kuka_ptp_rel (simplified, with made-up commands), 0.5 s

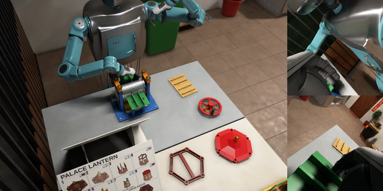R joints 74 34 -54 106 91 -82 -27, 459 -76 145, -2 -1 -100, -1 100 0, 57, tips 15 10 125, 22 82 126, 4 83 126. L joints 96 49 -27 122 136 -102 -7, 285 192 372, 0 0 -100, 18 98 0, 38, tips 15 -20 124, 21 -74 125, 4 -73 125. Torso joints 239. Base. Camera 1447 -412 1246, -59 26 -76, 40 91 0

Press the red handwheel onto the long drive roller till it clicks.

R: PTP_REL {A1 8.03, A2 -2.37, A3 2.50, A4 -3.66, A5 5.23, A6 -5.57, A7 2.67}
R: GRIP(47.4)
R: SET_thumb({thumb_x -0.1, thumb_y 6.1, thumb_z -0.5})
R: SET_index({index_x -1.0, index_y -2.8, index_z -0.5})
R: SET_middle({middle_x 0.0, middle_y -2.1, middle_z -0.5})
L: GRIP(38.4)
